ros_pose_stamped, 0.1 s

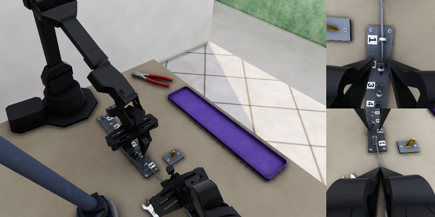R 194 -11 31, 2 67 -75, 100 6 7, 0. L 175 119 28, 2 -16 -99, -99 -12 0, 26. Camera -9 -328 671, 37 62 -69, 86 -52 0
right_pose: {position: {x: 0.1936, y: -0.0107, z: 0.0313}, orientation: {x: -0.632, y: -0.688, z: -0.269, w: 0.235}}
right_gripper: {position: 0.0000}
left_pose: {position: {x: 0.1746, y: 0.1189, z: 0.0281}, orientation: {x: 0.746, y: -0.662, z: 0.058, w: 0.053}}
left_gripper: {position: 0.0257}

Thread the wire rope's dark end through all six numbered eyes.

right_pose: {position: {x: 0.1915, y: 0.0020, z: 0.0303}, orientation: {x: -0.626, y: -0.692, z: -0.270, w: 0.238}}
left_pose: {position: {x: 0.1740, y: 0.1294, z: 0.0298}, orientation: {x: 0.747, y: -0.660, z: 0.059, w: 0.053}}
left_gripper: {position: 0.0248}
